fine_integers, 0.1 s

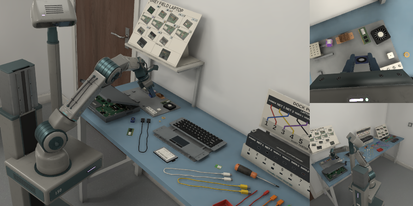R 94 702 71, 23 43 -87, 87 -49 -1, 35. Base. Camera 1124 -801 1013, -49 73 -48, 80 59 8
9415,70153,7082,-24277,-14194,-6281,3507,0,0,0

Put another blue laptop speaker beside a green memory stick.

10771,64466,8263,-26235,-11450,-6689,2911,1,2,-1
